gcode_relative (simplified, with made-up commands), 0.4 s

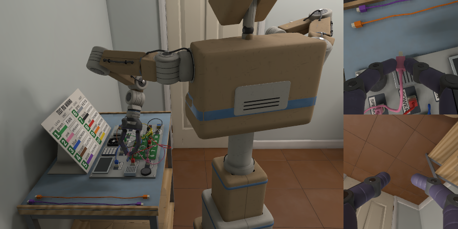R 322 -254 231, 17 4 -98, -26 97 0, 26, tips 0 -21 146, 0 21 147. L 131 450 127, -50 24 -83, 44 90 0, 5, tips 0 11 146, 0 -11 146. Base. Camera -842 430 772, 88 -16 -45, -20 -98 -5

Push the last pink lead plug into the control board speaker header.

T1 G91 G1 X-0.2 Y0.3 Z0.1 A0.0 B0.0 C0.0 S25.8
T2 G91 G1 X42.1 Y10.3 Z12.4 A-7.7 B-14.1 C-18.8 S0.0
T2 M100 (thumb) 0.0 1.1 1.0
T2 M100 (index) 0.0 -1.0 2.0
